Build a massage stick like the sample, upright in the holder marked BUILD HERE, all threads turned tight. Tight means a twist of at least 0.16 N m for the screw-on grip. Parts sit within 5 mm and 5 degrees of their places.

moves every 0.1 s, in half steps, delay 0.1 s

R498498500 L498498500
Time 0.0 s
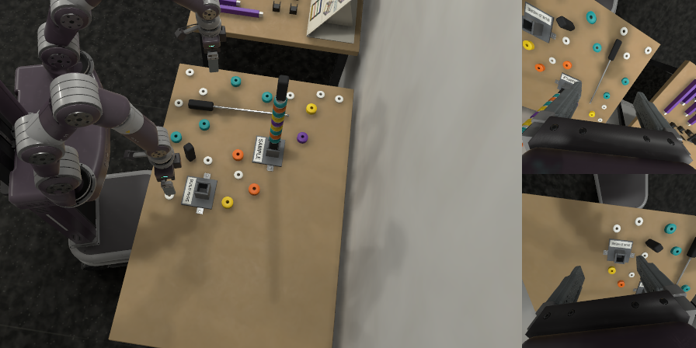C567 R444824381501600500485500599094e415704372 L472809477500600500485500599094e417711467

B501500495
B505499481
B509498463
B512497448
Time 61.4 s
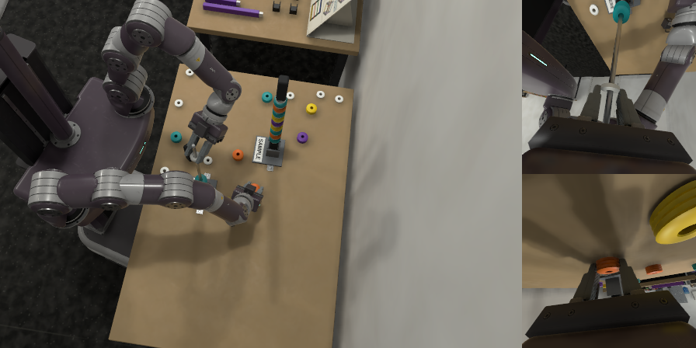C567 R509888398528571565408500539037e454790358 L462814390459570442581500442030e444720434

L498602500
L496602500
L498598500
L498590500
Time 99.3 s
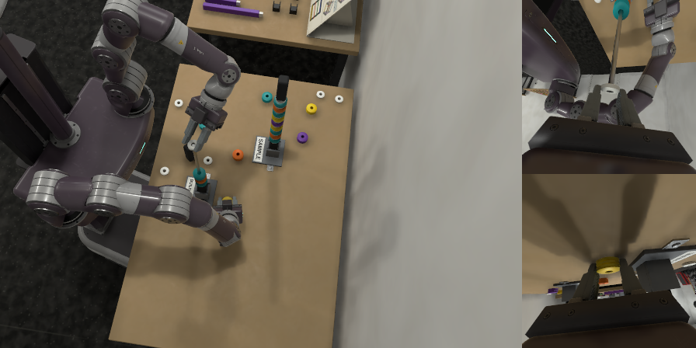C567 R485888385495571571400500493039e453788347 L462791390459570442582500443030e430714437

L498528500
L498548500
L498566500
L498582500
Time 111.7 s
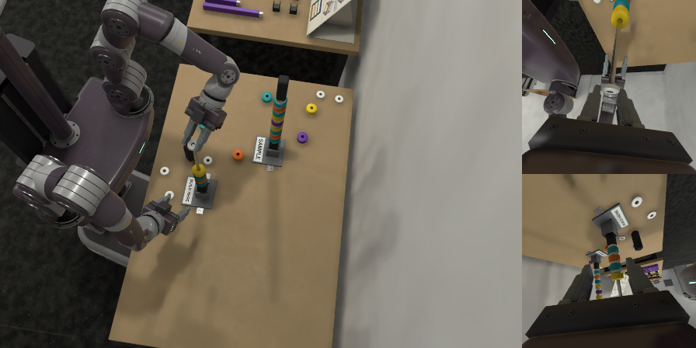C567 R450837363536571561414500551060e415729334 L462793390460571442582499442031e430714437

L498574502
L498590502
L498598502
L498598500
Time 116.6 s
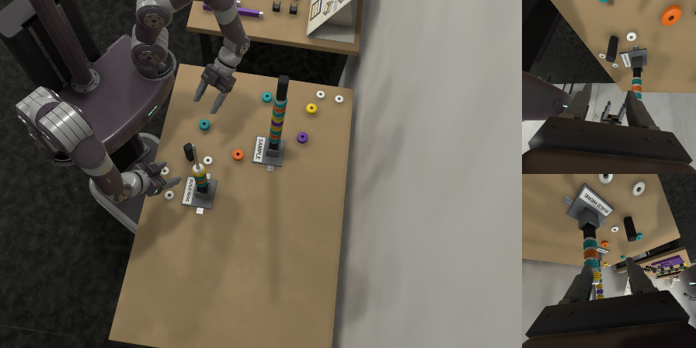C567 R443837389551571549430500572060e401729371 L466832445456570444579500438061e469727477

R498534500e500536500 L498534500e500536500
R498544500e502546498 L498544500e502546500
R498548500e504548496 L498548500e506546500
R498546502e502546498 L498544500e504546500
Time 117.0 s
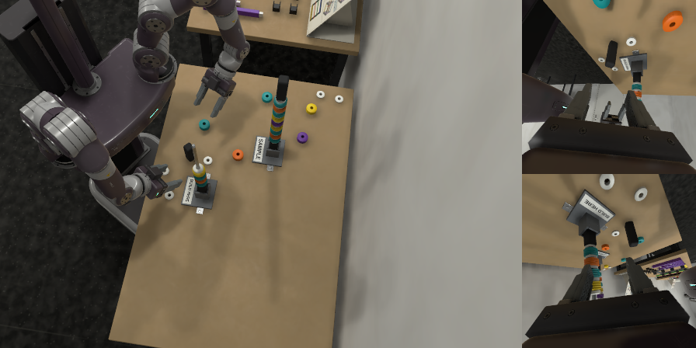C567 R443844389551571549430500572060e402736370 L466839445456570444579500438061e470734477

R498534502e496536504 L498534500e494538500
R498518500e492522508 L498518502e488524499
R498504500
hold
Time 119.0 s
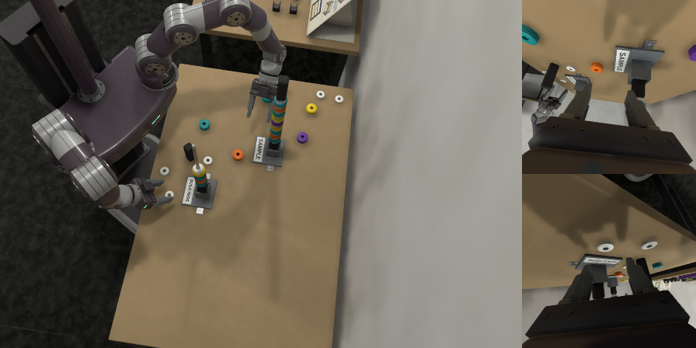C567 R433879389561571535450500587060e406771357 L514862451482570431597500475061e490762486

L600532497502468498500
L601532493502470498500
L599532491502472498500
L591532493500474498500
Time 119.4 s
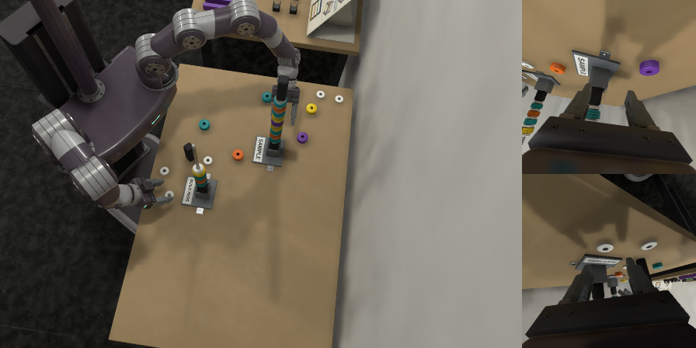C567 R433879389562571535451500587060e406771358 L536870451497570429600501497061e497774486

L577532492500478498500
L550528495502484498500
L526520497502490498500
L510510499
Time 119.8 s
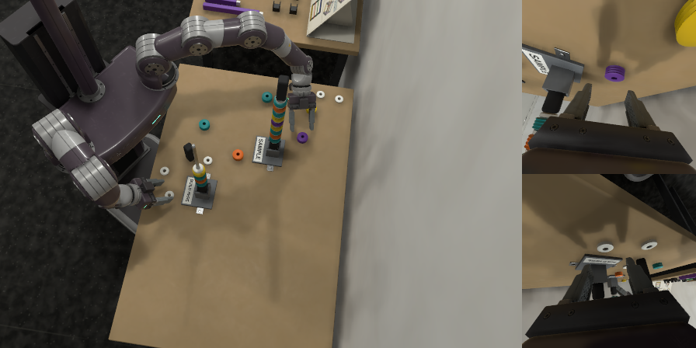C567 R433879389561571535451500587060e406771358 L552877449508571430599501512061e502785485

hold
hold
hold
hold
hold
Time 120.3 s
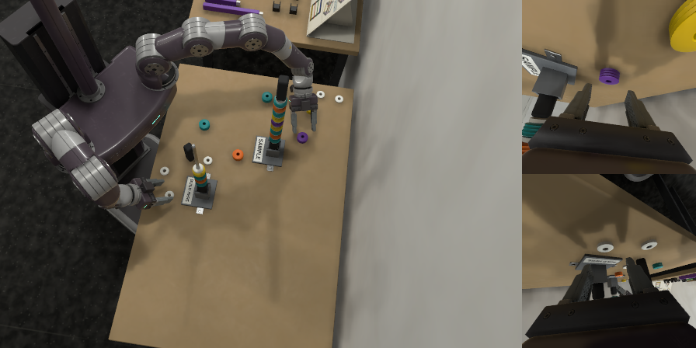C567 R433879389561571535450500587060e406771358 L554879449510571430599500514061e502787485

L498496500
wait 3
L496502494
L497508490
L497518484
L497526482
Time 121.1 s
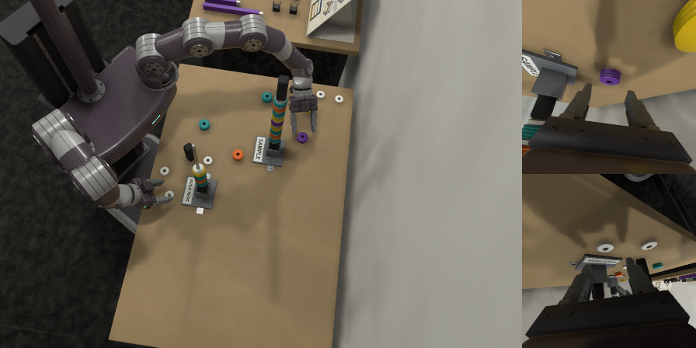C567 R433879389561571535450500587060e406771358 L554880448510571430599500514061e503787484

L497528486
L498524492
L498516496
L498508498
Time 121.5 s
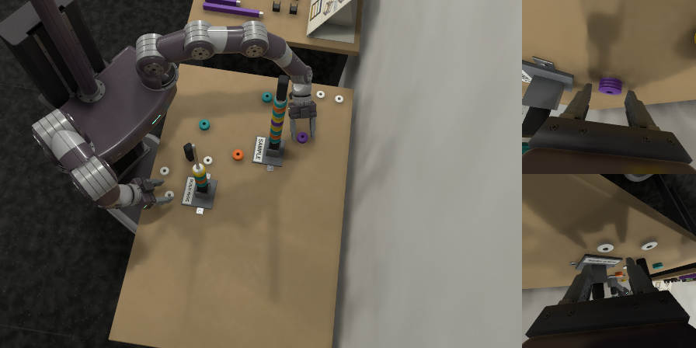C567 R433879389561571535450500587060e406771358 L554886445510571430599500514061e504792482

hold
hold
L498498500500500500468
hold
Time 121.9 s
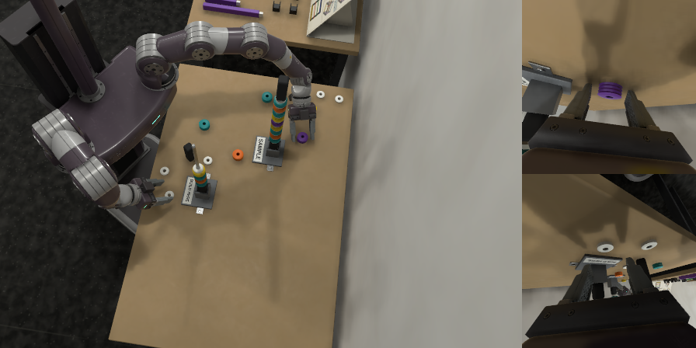C567 R433879389561571535450500587060e406771358 L554888445510571430599500514061e504794482

hold
hold
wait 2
L496480500
L490462501
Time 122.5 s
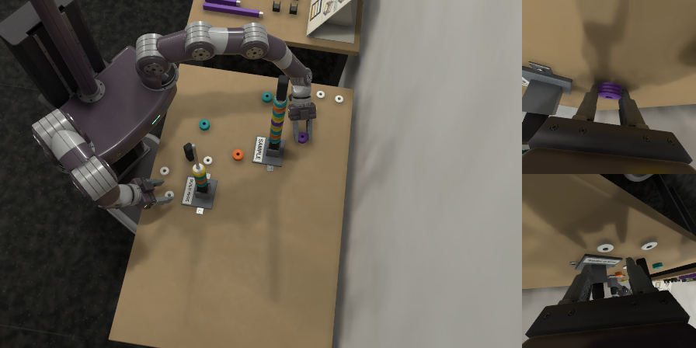C567 R433879389561571535450500587060e406771358 L554888445510571430599500514039e504794482

L476442505500502500500
L462426508500504500500
L443418511498506500500
L429418512498508502500
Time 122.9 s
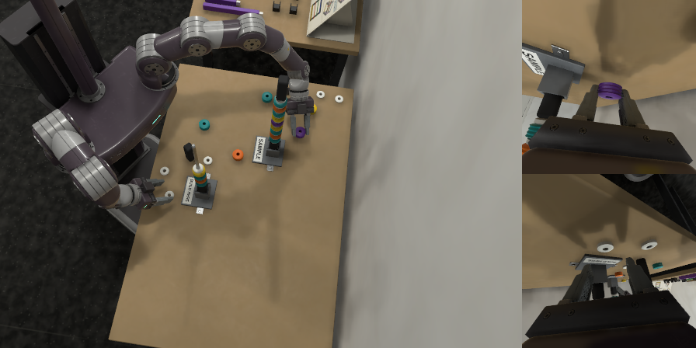C567 R433879389561571535450500587060e406771358 L549876446510571430599499514039e501781483

L421422514500510502500
L417424513500510502500
L415424507498510500500
L414426499498512502500
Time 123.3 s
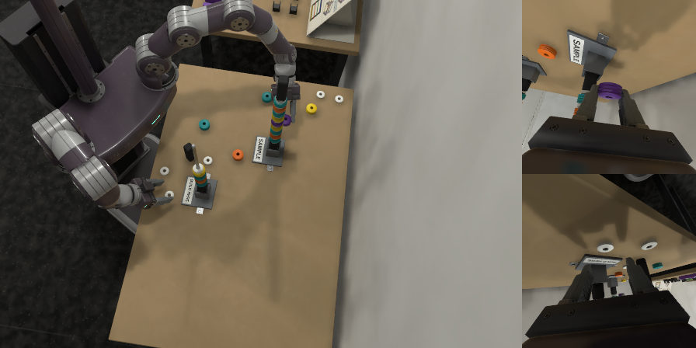C567 R433879389561571535450500587060e406771358 L533860449507571430600499509039e491762485

L416426491500514502500
L419424482500514500500
L422424470500514500500
L424424462500516500500
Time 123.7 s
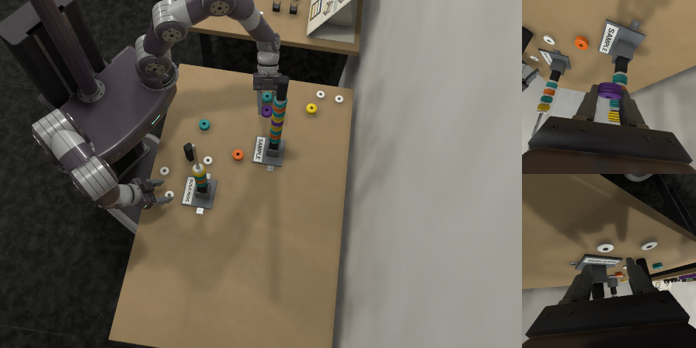C567 R433879389561571535450500587060e406771358 L516844447501571429600499501039e476746483

L428426454500518500500
R498498500 L433426448500518500500
L435426444500518500500
L437426440498518500500
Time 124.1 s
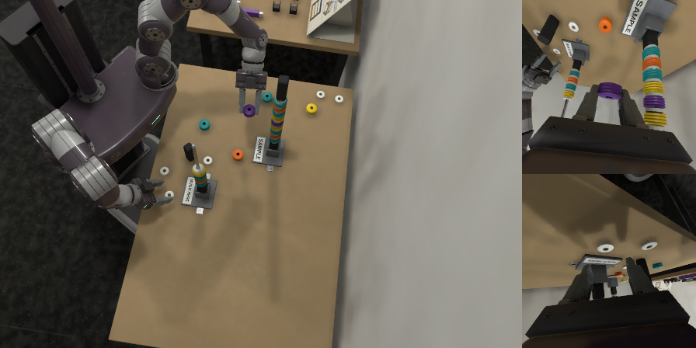C567 R433879389561571535450500587060e406771358 L501828438494572430599498490039e460735476

L441426441498520502500
L443426439498520502500
L445426437500520502500
L445426437500520502500
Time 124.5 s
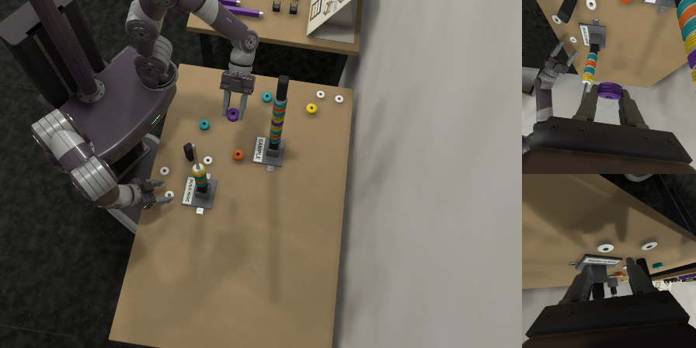C567 R433879389561571535450500587060e406771358 L488813425485572432597498476039e444728472

L445426435498520502500
L448428433498520502500
L448432431498520502500
L448438427498520502500
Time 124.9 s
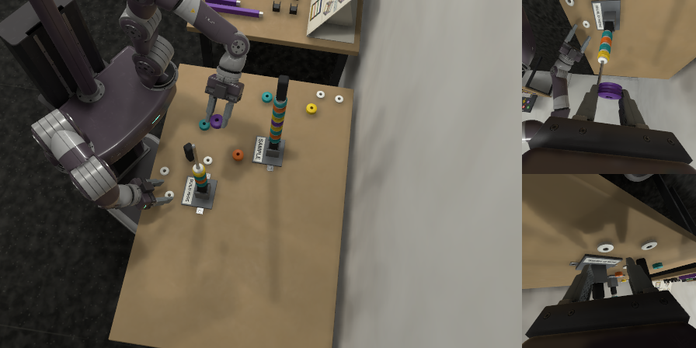C567 R433879389562571535450500587060e406771358 L476798410475572435593499463039e435726471

L448450427498516502500
L452464431498512502500
L463480446
L474492463498504502500
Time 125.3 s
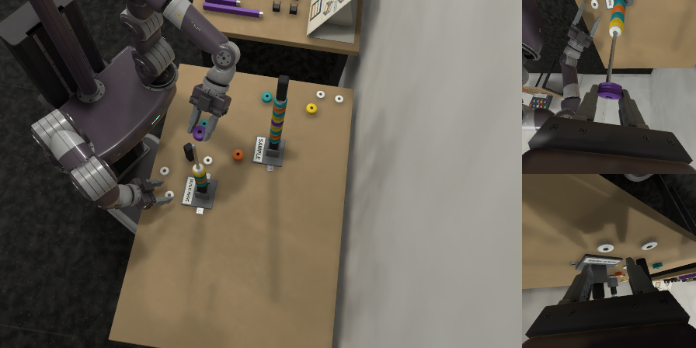C567 R433879389562571535450500587060e406771358 L466787395467572439588500452039e433725470

L487496481
hold
hold
L498500502
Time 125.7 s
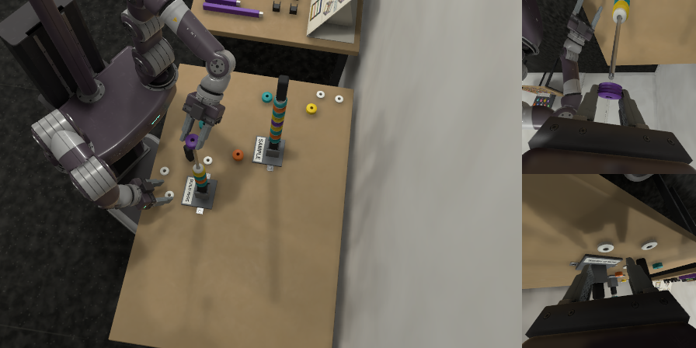C567 R433879389562571535450500587060e406771358 L462786390465571439587500450039e434725469

hold
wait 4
L500500504
hold
L500498502
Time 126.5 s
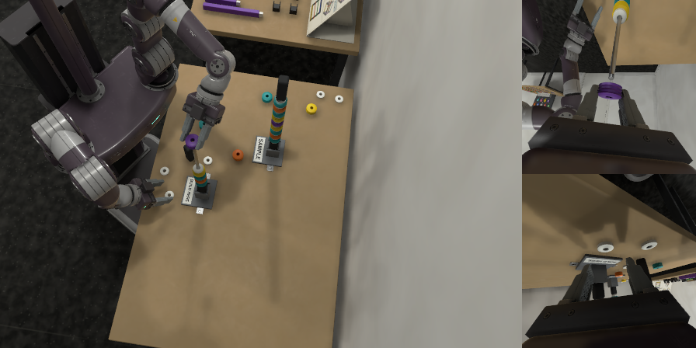C567 R433879389562571535450500587060e406771358 L462787390465571439587500450039e434726469

hold
hold
R502504502 L496504500
R506512502 L496510500
R510522505 L496510502
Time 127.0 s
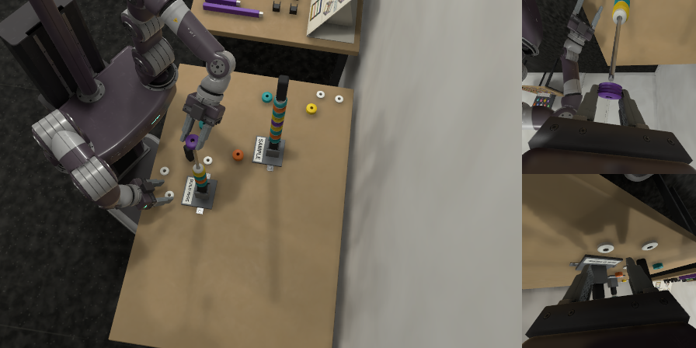C567 R433879389562571535450500587060e407771358 L462787390465571439587500450039e434726468

R512530507 L498508502
R510532507 L500508502
R504526504 L500508502
R500516502 L498506502
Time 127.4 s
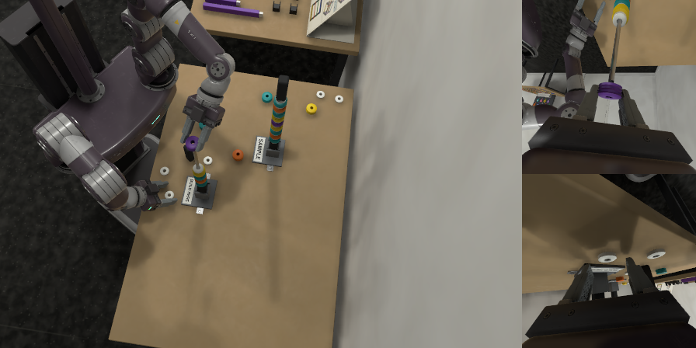C567 R436886390561571535450500587060e411778358 L462789390465571439587500450039e434726468

R500508500 L498506502
hold
L498500502
R498498502500500500460
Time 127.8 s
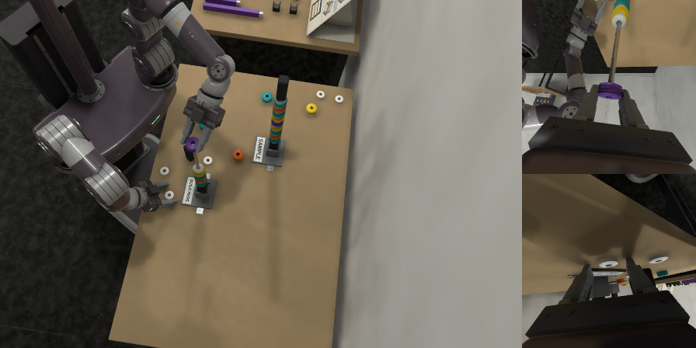C567 R436888390562571535450500587060e412780358 L462791390465571439587500450039e435726468

hold
hold
R500500500
hold
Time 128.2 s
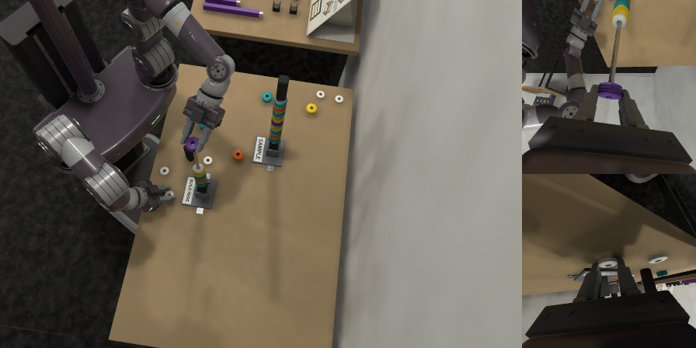C567 R436888390562571535450500587031e412780358 L462791390465571439587500450039e435726468

hold
L498512500
L498528500
L500548502
L500566502
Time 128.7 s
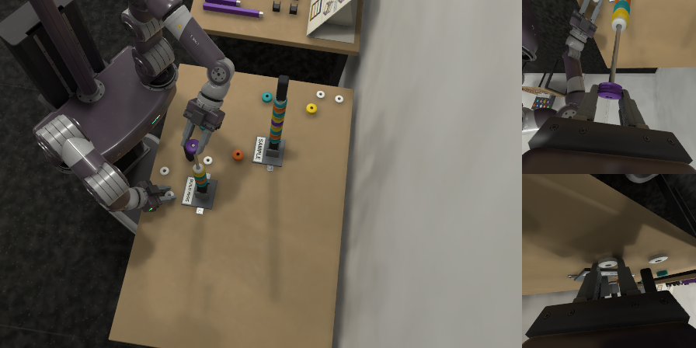C567 R436888390562571535450500587031e412780358 L462795390465571439587500450039e436726467

L498584502
L498594502
L498594502
R500496500 L498586504
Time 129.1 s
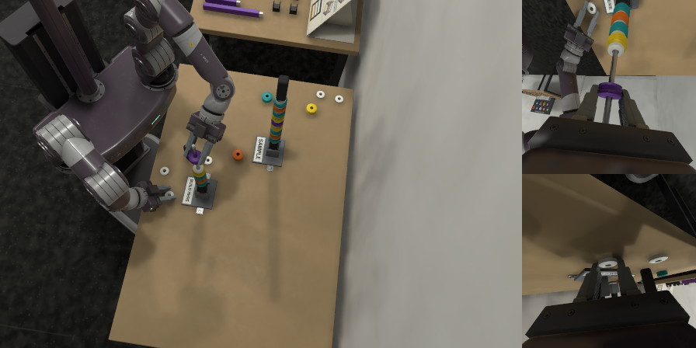C567 R436888390562571535450500587031e412780358 L462815389464571439587500450039e442729461

R500484500 L498568504
R500466498 L500548502
R502442492502498500500 L498526502
R505422482504494502500 L498510502500500500522
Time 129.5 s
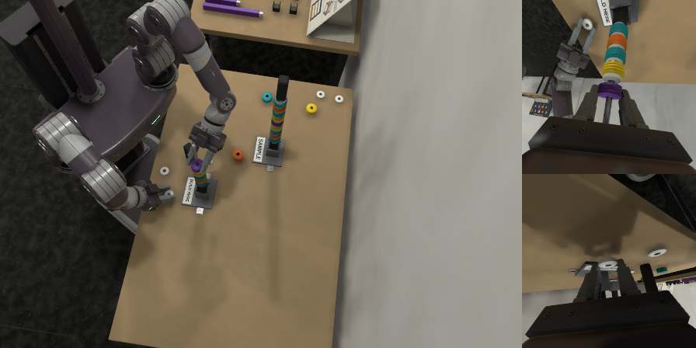C567 R436883389561571535450500587031e411776358 L462829390465571439587500450039e450734454

R510410470506492502500
R512404463508490502500
R514404459508488502500
R514404461508488502500 L502498504
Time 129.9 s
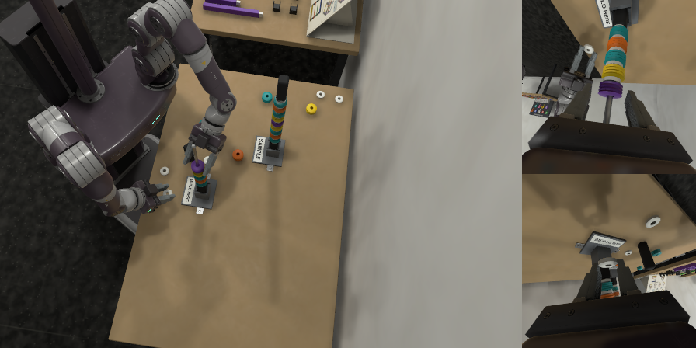C567 R439863382558570542445495584031e403756361 L462829390465571439587500450061e451735454

R514400469506488502500 L507498516
R513396479504490502500 L516498531498498500500
R513394491502492500500 L529502552498494500500
R512392499502492500500 L540506568500492500500
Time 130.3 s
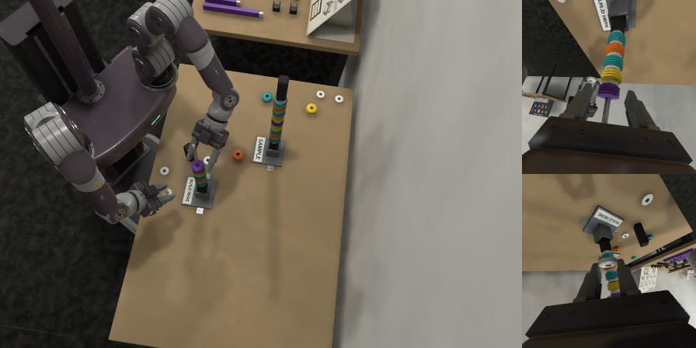C567 R442841376553570548439491579031e394740368 L465829394465570438587500451061e452734455

R512392507500492500500 L550512579502488500500
R511392511500492498500 L558520583502482500500
R511392517498492496500 L559528585502480502500
R513394519498492498500 L558532583502478502500
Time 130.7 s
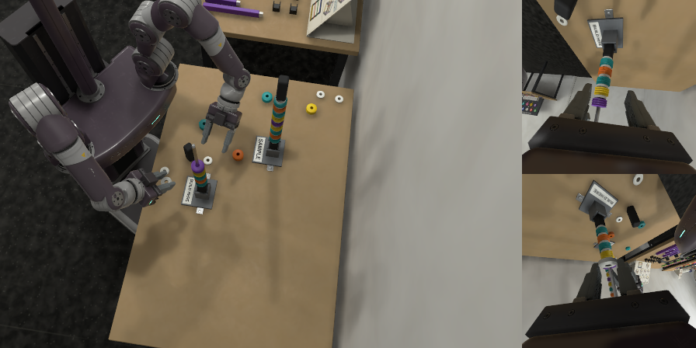C567 R444818377551570550435492576031e384729382 L477833411472570435592501461061e456735462

R519396521498494498500 L560534581502476502500
R527398524496496496500 L562536580502474500500
R541406528496498494500 L564538578502472500500
R554418535496498494500 L566538576504470500500
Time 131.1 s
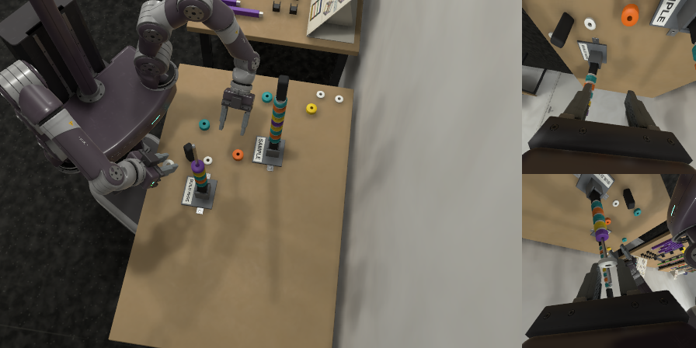C567 R448799381550571550433496574031e375725394 L488839427481570431597502476061e466739471

R566444542496500496500 L570538574504470498500
R568470544498502496500 L574540572504468496500
R552490537 L578540570504466496500
R533500526 L580540569504464494500
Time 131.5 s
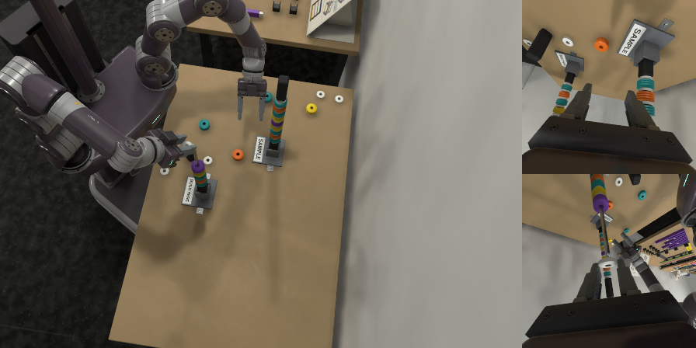C567 R463787391552571547433500574031e375725396 L506849445499571430600502501061e474746481

R513500513500500498500 L580540567504464494500
R502498504 L581540563504464494500
L585540561504464496500
L587540559502464496500
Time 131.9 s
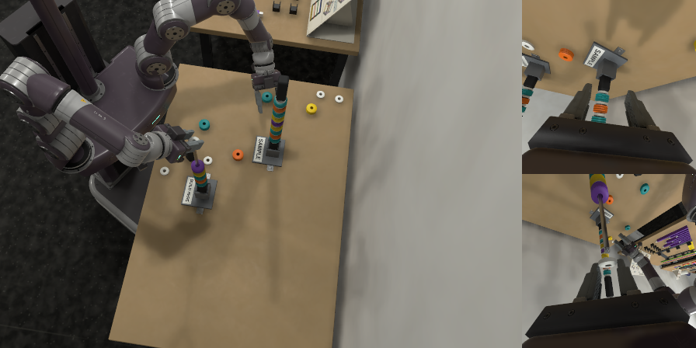C567 R466787394552571547433500574031e377725396 L524858459519572433596499527061e481754489

L589540555500466496500
L589540551500466498500
L592540547500468500500
L590540543498470500500
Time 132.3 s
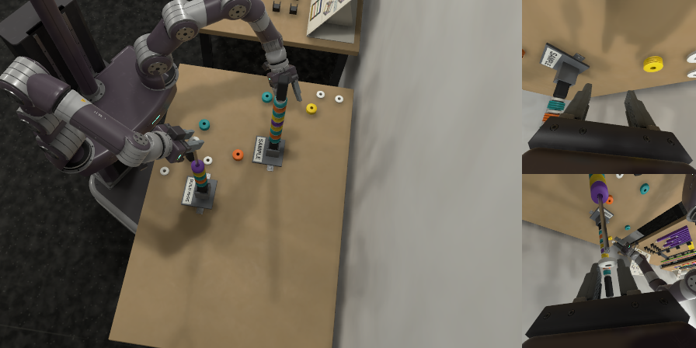C567 R466787394552571547433500574031e377725396 L541866470534572439588499547061e488765495

L582540539498472500500
L570540534500476498500
L549532523500482498500
L527522512
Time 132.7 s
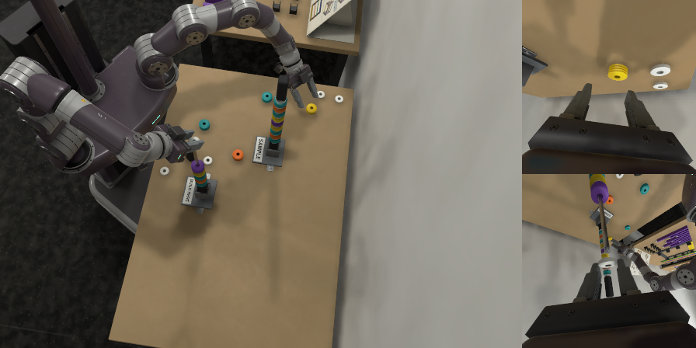C567 R466787394552571547433500574031e377725396 L560876479545571446577500564061e495778498

L512510505500496498500
hold
hold
hold
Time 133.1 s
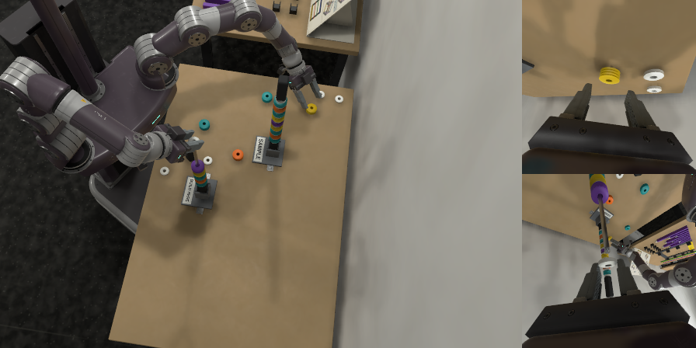C567 R466787394552571547433500574031e377725396 L563879480547571447575500566061e497782498

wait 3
R496498498
L498496498
hold
R496500500
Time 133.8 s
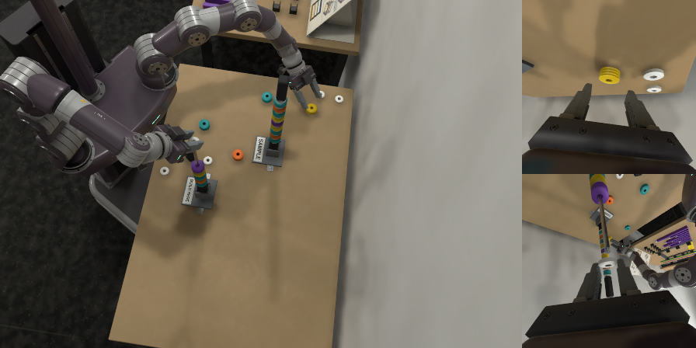C567 R466787393552571547433500574031e377725396 L563879480547571447575500566061e497782498

hold
L498498500
R494500500 L500502496
R492502500 L500510492
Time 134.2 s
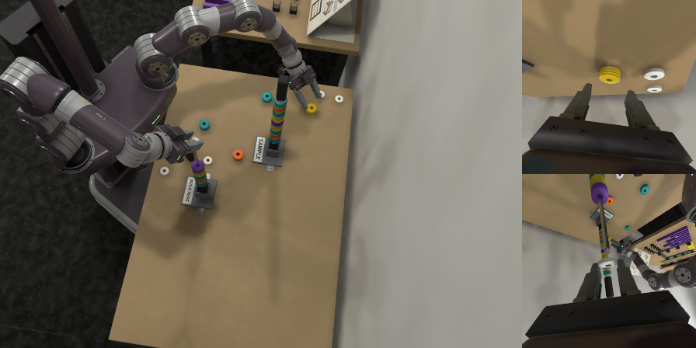C567 R466787393552571547433500574031e377725396 L563879480547571447575500566061e497782498

R492504500 L503520488
R496506500 L505528486
R498508500 L505530488
R498510500 L502524492500498500500
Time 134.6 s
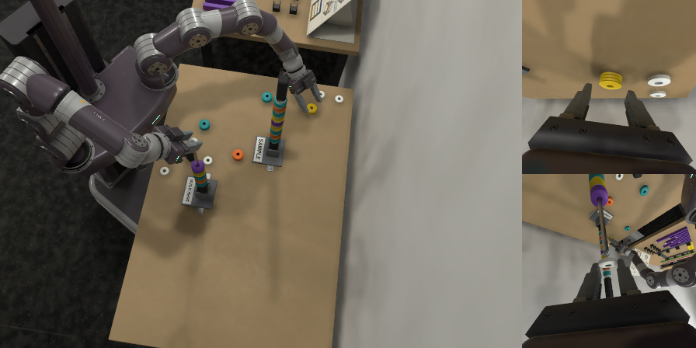C567 R465788393552571547433500574031e377725396 L564883477547571447575500566061e498786497

R496508500 L500514496
R496506500 L498506500500500500468
R496506500
R496506500 L498498500
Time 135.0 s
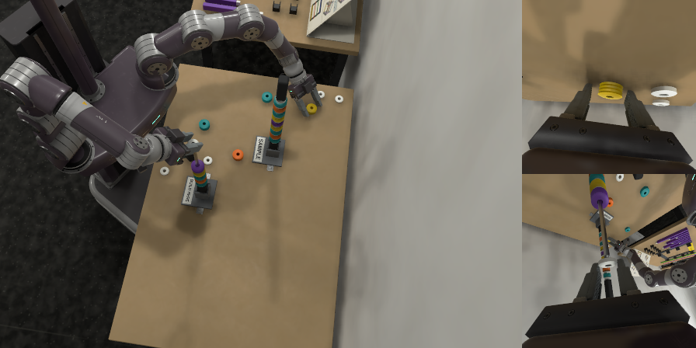C567 R465790393552571547433500574031e377725396 L564888476547571447575500566046e499790496

R496504500
L498498500
hold
hold
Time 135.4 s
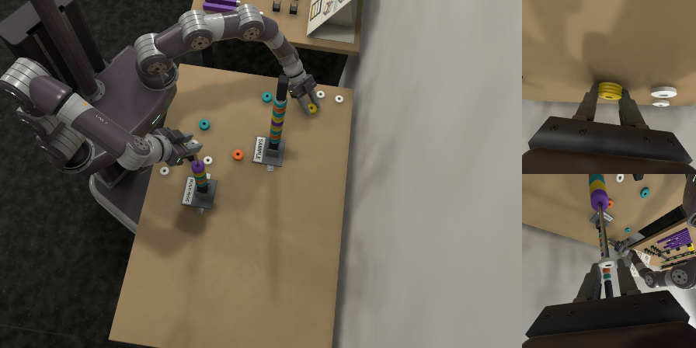C567 R465791394552571547433500574031e378725396 L564888476547571447575500566039e499790496

R498508500 L496482500
R498522500 L492462498500502500500
R496540498 L478438493500506500500
R496556498 L463420486500512500500
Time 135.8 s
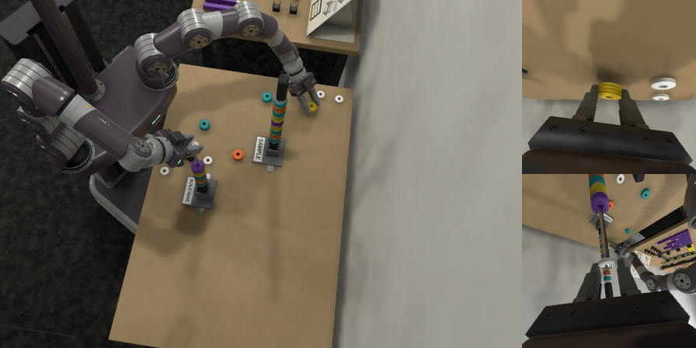C567 R465795394552571548433500574031e378726395 L563883476546571447575500566039e499787496

R496574500 L447414479500518500500
R496584500 L433414474500522502500
R496582500 L423420472500526504500
R494576500 L418424469500528502500
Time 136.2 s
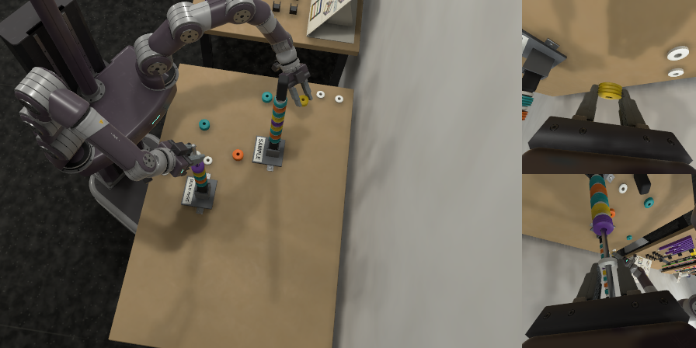C567 R465812394552571548433500574031e385728391 L551865472539571442583500556039e492769495

R496560500 L416426467498528502500
R496542500 L414426463498528502500
R496524498 L416426457498530502500
R496510500500500500529 L421426452498530502500
